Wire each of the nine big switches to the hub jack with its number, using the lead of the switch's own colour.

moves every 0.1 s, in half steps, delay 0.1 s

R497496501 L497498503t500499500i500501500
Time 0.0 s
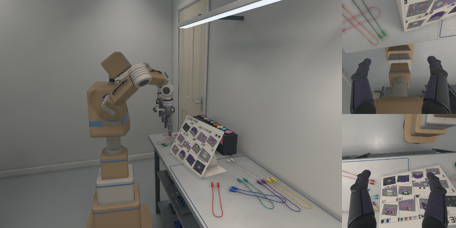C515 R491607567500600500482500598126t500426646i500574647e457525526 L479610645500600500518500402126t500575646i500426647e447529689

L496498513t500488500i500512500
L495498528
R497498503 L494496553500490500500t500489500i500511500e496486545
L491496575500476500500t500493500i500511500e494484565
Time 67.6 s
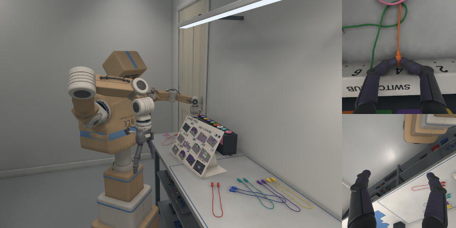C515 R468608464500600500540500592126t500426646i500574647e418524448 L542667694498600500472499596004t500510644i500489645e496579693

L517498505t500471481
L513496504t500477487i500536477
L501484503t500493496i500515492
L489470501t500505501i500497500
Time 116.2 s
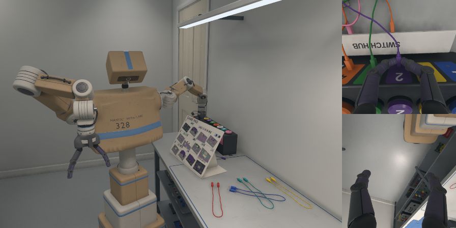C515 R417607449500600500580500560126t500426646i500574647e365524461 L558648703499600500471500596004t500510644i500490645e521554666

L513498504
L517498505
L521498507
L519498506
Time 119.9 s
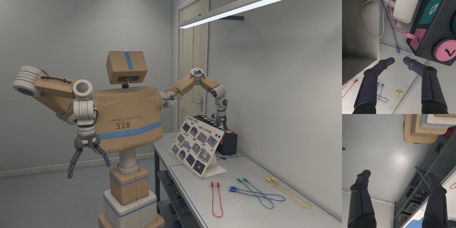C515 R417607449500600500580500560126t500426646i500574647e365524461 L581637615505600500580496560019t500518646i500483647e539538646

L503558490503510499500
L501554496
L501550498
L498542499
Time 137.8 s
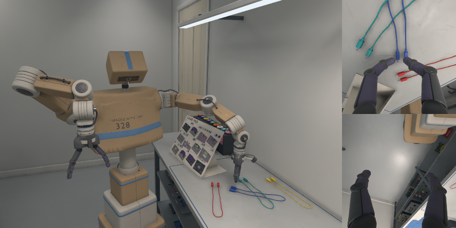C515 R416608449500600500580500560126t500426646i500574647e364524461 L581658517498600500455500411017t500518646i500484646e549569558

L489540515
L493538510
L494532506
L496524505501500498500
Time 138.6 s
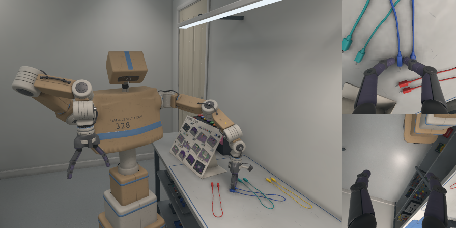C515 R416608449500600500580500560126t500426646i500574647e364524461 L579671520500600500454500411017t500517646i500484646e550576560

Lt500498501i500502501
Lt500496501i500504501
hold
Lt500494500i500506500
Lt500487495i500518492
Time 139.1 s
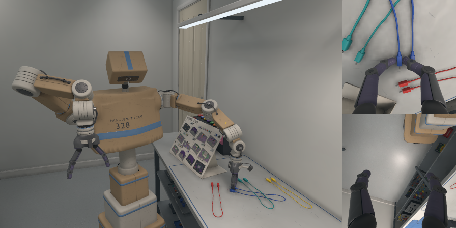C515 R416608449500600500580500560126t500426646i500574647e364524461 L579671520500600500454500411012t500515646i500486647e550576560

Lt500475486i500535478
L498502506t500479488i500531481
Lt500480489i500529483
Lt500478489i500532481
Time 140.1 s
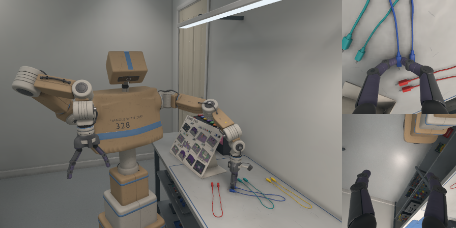C515 R416608449500600500580500560126t500426646i500574647e364524461 L578670520500600500455501411004t500510645i500490646e550575561

L438444512499496502500
L427446511499494502500
L426456508500494500500
L434464504500494500500
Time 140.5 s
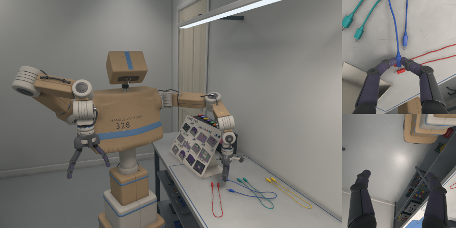C515 R416608449500600500580500560126t500426646i500574647e364524461 L566659521500600500457500410003t500510645i500490646e556566569

L438466503499492502500
L438452503501482503500e495468496
L432430504501470503500e488442492
L439410502501460504500e483426495
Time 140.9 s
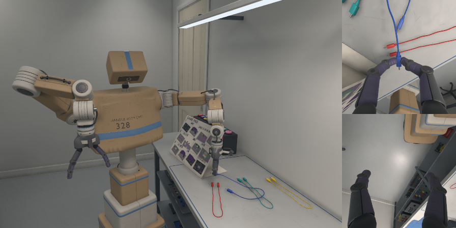C515 R417608449500600500580500560126t500426646i500574647e364524461 L552650522500600499468499405003t500510645i500490646e556561571

L449398501503452505500e478420497
L462392501503446505500e472416502
L469390499500444506500e468414509
L475388498501444509500e469424513
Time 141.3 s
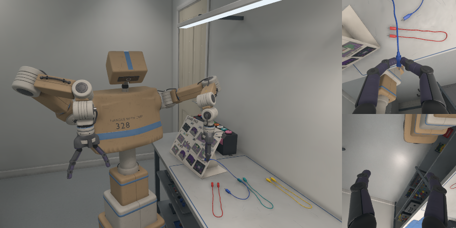C515 R416608449500600500580500560126t500426646i500574647e364524461 L542628521498600499504499400003t500510645i500490646e552543572

L478388497502442513500e469434513
L480392498501442517500e469440519
L482392498498444520500e475452526
L484396499494444525500e483462534
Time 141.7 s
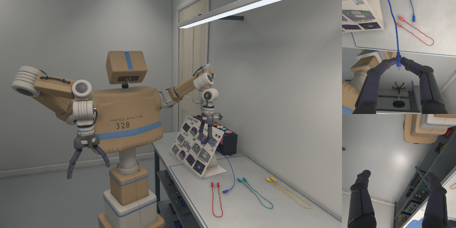C515 R416608449500600500580500560126t500426646i500574647e364524461 L537604520489599496546502411003t500510645i500490646e546528577

L484396499493442529500e491472541
L485400501488444530500t500465475i500550455e504488547
L487402502484444531500e510494560
L487408502482444530500e513502565
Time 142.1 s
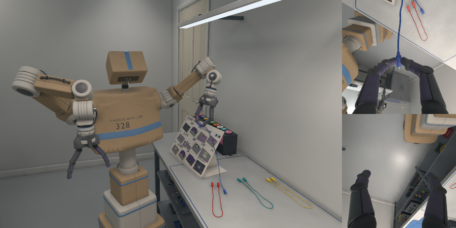C515 R416608449500600500580500560126t500426646i500574647e364524461 L533582519473594480578509438003t500510645i500490646e544521588

L485404501478442529500e518512569
L485404501476444524500
L483404501472442523500
L481404500469442519500
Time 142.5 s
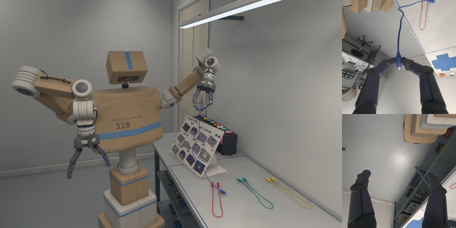C515 R416608449500600500580500560126t500426646i500574647e364524461 L530558518472580448596520478003t500510645i500490646e548525607

L479404500467442517500
L478406497466444514500
L478408497463444511500
L480416498466448508500
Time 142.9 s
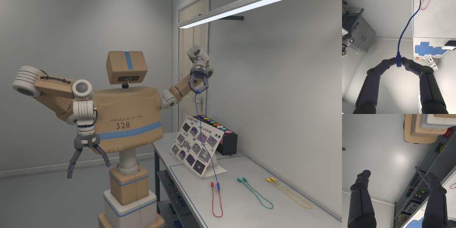C515 R417608449500600500580500560126t500426646i500574647e364524461 L526537517494560421595529514003t500510645i500490646e547524616

L482430496472456504500
L486448498479468502500
L490468499487482502500
L496484501494490500500
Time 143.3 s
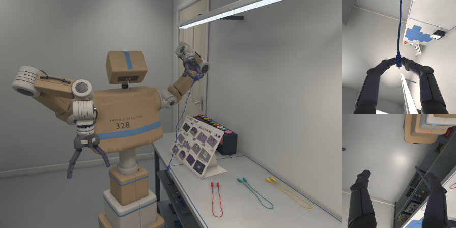C515 R416608449500600500580500560126t500426646i500574647e365524461 L524526516512547413589534531003t500510645i500490646e542519616

hold
hold
hold
hold
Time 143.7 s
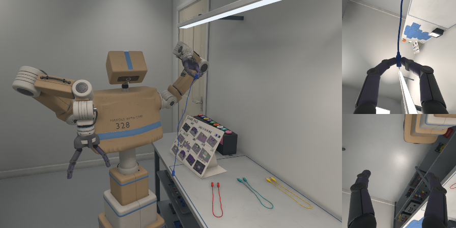C515 R416608449500600500580500560126t500426646i500574647e365524461 L524525516515546412588534533003t500510645i500490646e540517616

hold
L499498504
hold
hold
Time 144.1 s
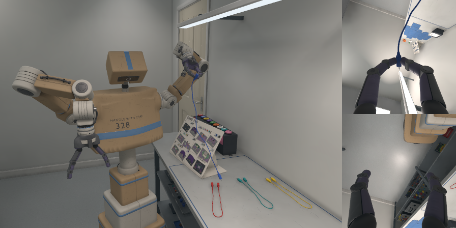C515 R416608449500600500580500560126t500426646i500574647e365524461 L524525516515546413588534533003t500510645i500490646e541518616

hold
hold
hold
hold
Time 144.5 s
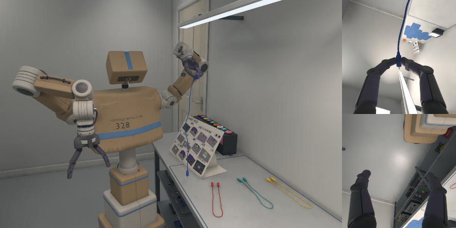C515 R416608449500600500580500560126t500426646i500574647e365524461 L524525516515546413588534533003t500510645i500490646e541518616

hold
hold
hold
hold
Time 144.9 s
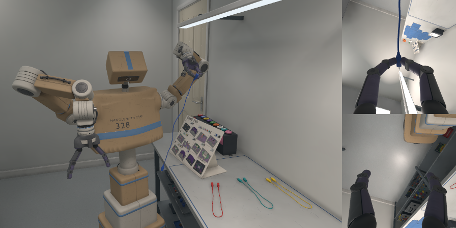C515 R416608449500600500580500560126t500426646i500574647e365524461 L524525516515546413588534533003t500510645i500490646e541518616

hold
hold
hold
hold
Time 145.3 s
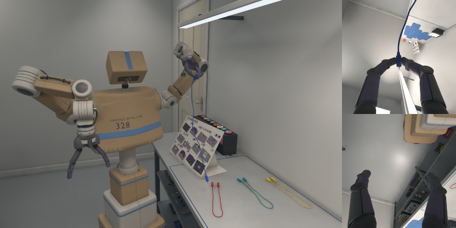C515 R416608449500600500580500560126t500426646i500574647e365524461 L524525516515546413588534533003t500510645i500490646e541518616

hold
hold
hold
hold
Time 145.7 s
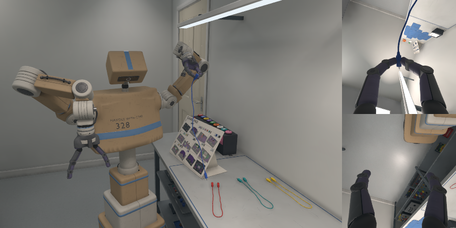C515 R416608449500600500580500560126t500426646i500574647e365524461 L524525516515546413588534533003t500510645i500490646e541518616

hold
hold
hold
hold
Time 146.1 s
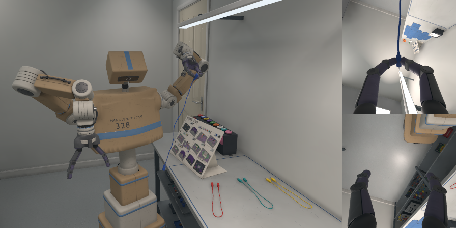C515 R416608449500600500580500560126t500426646i500574647e365524461 L524525516515546413588534533003t500510645i500490646e541518616

hold
hold
hold
hold
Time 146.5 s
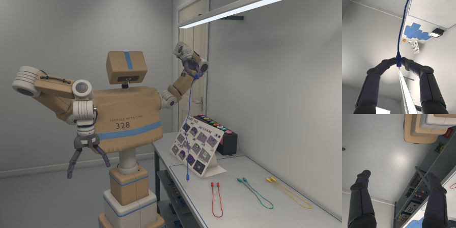C515 R416608449500600500580500560126t500426646i500574647e365524461 L524525516515546413588534533003t500510645i500490646e541518616

hold
hold
hold
hold
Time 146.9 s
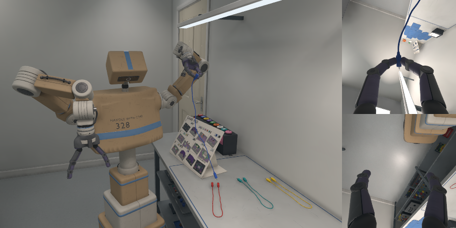C515 R416608449500600500580500560126t500426646i500574647e365524461 L524525516515546413588534533003t500510645i500490646e541518616

hold
hold
hold
hold
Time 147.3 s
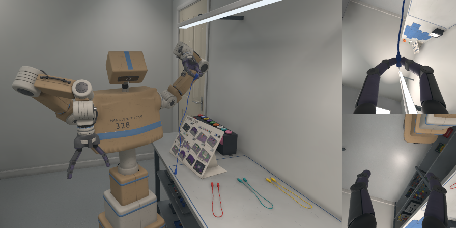C515 R416608449500600500580500560126t500426646i500574647e365524461 L524525516515546413588534533003t500510645i500490646e541518616

hold
hold
Li500550454
hold
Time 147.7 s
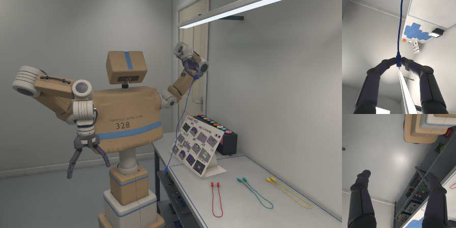C515 R416608449500600500580500560126t500426646i500574647e365524461 L524525516515546413588534533003t500510645i500490646e541518616

hold
hold
hold
B498501501
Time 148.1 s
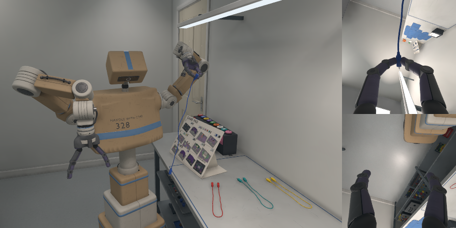C515 R416608449500600500580500560126t500426646i500574647e365524461 L524525516515546413588534533003t500510645i500490646e541518616

B490504504
B479509509
B467514514
B458517517
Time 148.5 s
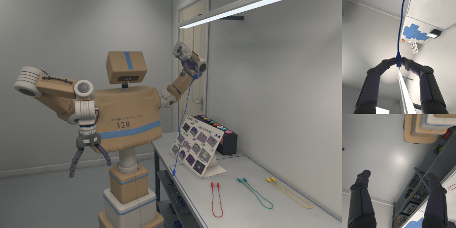C515 R417608455500600501579500561126t500426646i500574647e364524465 L523525523517546413587534535003t500510645i500490646e538518622

B450520520
L499498504 B446522522
B443523524
B441523525
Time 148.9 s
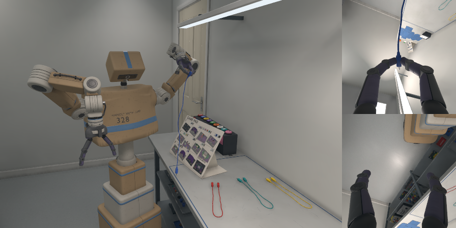C515 R417607478500600500575500566126t500426646i500574647e364524483 L519525554522546414585534540003t500510645i500490646e529518650

B444522523
B450521521
B458518518
B466514514
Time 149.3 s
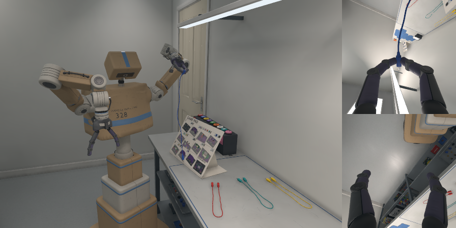C515 R417607502500600500570500571126t500426646i500574647e364524504 L513525585528546416582534546003t500510645i500490646e516518682

B477509509
B489505505
B494504503
B489507505
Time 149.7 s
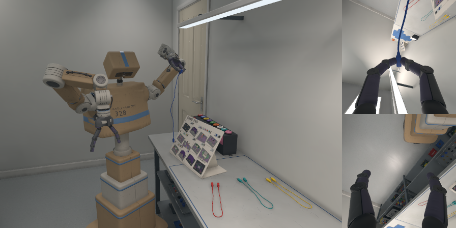C515 R416607511500600500569500573126t500426646i500574647e363524513 L510525596530546416581534548003t500510645i500490646e510518695

B480513509
B471519513
B463525516
B456529519
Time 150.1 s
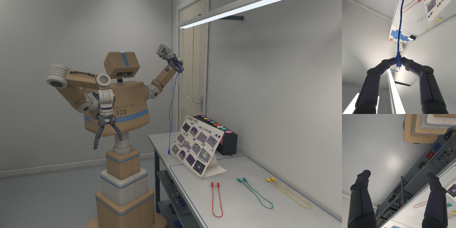C515 R417608522500600500566500575126t500426646i500574647e363524522 L508525610533546418579534551003t500510645i500490646e505518709

B452531521
B449532522
B450532522
B451532522
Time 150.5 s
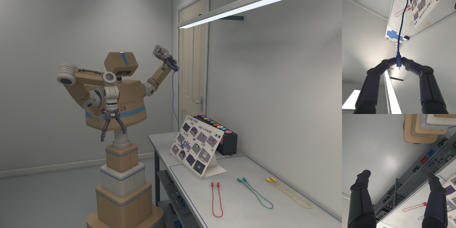C515 R417608548500600500561500579126t500426646i500574647e364524543 L503525641538546420576534556003t500510645i500490646e494518738

B457528519
B462525517
B469520513
B478514509
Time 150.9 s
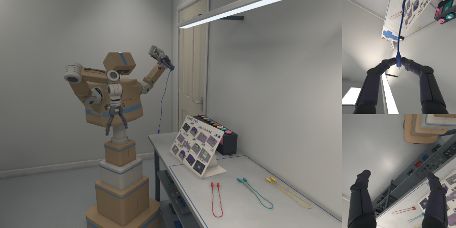C515 R417607570500600500557500582126t500426646i500574647e364524563 L497525669542546422572535560003t500510645i500490646e481518765

B488508505
hold
hold
hold
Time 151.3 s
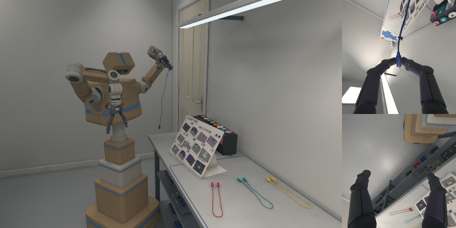C515 R416608575500600500556500583126t500426646i500574647e363524569 L495525674543546423572534561003t500510645i500490646e477518773

hold
hold
hold
hold
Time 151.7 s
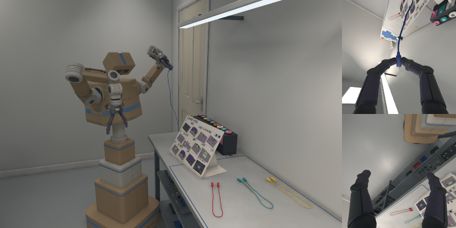C515 R416608575500600500556500583126t500426646i500574647e363524569 L495525674543546423572534561003t500510645i500490646e477518773

hold
hold
hold
hold
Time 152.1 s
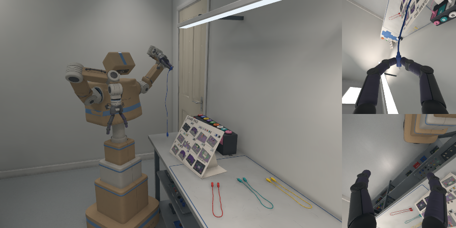C515 R416608575500600500556500583126t500426646i500574647e363524569 L495525674543546423572534561003t500510645i500490646e477518773

hold
hold
hold
hold
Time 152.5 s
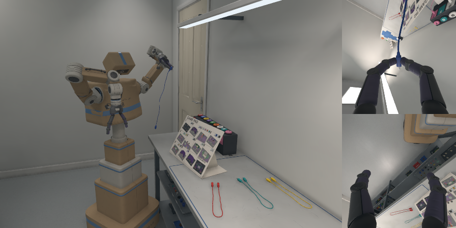C515 R416608575500600500556500583126t500426646i500574647e363524569 L495525674543546423572534561003t500510645i500490646e477518773

hold
hold
hold
hold
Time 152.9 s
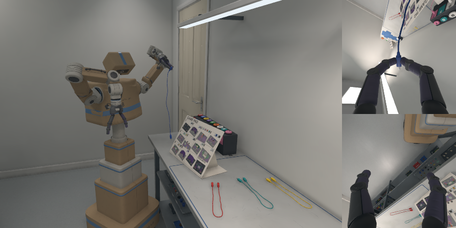C515 R416608575500600500556500583126t500426646i500574647e363524569 L495525674543546423572534561003t500510645i500490646e477518773

Lt500465476i500550453
hold
hold
hold
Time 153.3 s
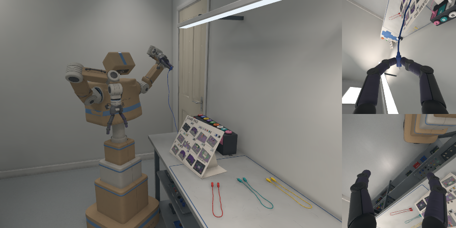C515 R416608575500600500556500583126t500426646i500574647e363524569 L495525674543546423572534561003t500510645i500490646e477518773

hold
hold
hold
hold
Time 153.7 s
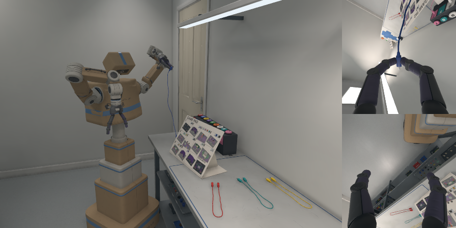C515 R416608575500600500556500583126t500426646i500574647e363524569 L495525674543546423572534561003t500510645i500490646e477518773

hold
hold
hold
hold
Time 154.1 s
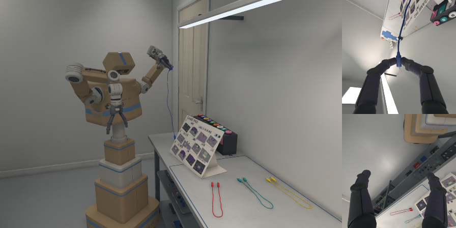C515 R416608575500600500556500583126t500426646i500574647e363524569 L495525674543546423572534561003t500510645i500490646e477518773

hold
hold
hold
hold
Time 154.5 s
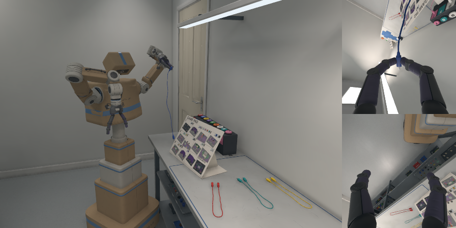C515 R416608575500600500556500583126t500426646i500574647e363524569 L495525674543546423572534561003t500510645i500490646e477518773

L499498504
L512504510
L526510519
L549520532497500501500
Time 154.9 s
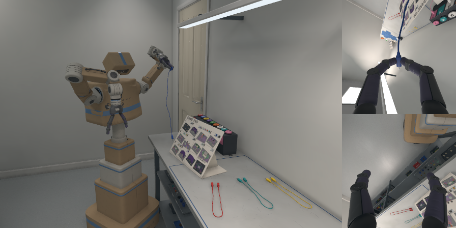C515 R416608575500600500556500583126t500426646i500574647e363524569 L497526675543546423572534561003t500510645i500490646e478519774

L568532543497500503500
L577546549498496506500
L572556552501492509500
L559566552503490511500
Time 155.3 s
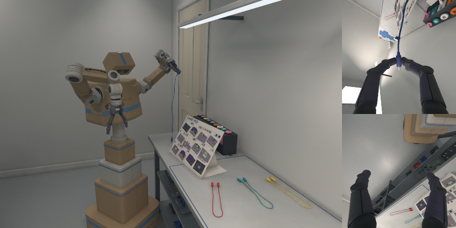C515 R416608575500600500556500583126t500426646i500574647e363524569 L514537686543547423568538562003t500510645i500490646e484533783

L548576553504486514500
L538586552507484517500e499544529
L530594551509482519500
L518596550510482520500
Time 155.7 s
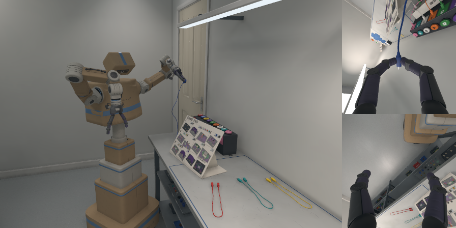C515 R416608575500600500556500583126t500426646i500574647e363524569 L523554696545555429558543569003t500510645i500490646e484542789

L510598547512480521500
L503602545516480524500
L497600541516480524500
L496600539518478523500
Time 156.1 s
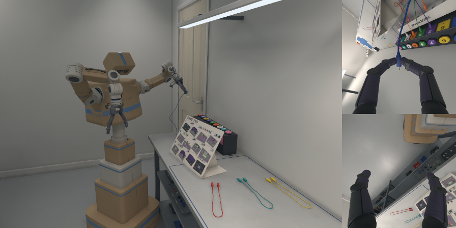C515 R416607575500600500556500583126t500426646i500574647e363524569 L525577707544568441539544581003t500510645i500490646e484551793

L495598536520478523500
L494600534523478526500e513494485
L497598530523478526500e515484478
L497598529524478524500e522486471
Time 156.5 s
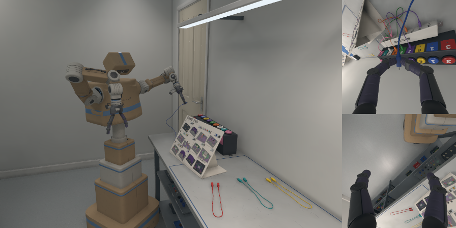C515 R416607575500600500556500583126t500426646i500574647e363524569 L524600715538583460517536592003t500510645i500490646e486554793

L498602527525478527500e529488461
L498600525524478529500
L500602521523476528500
L501604515519478527500
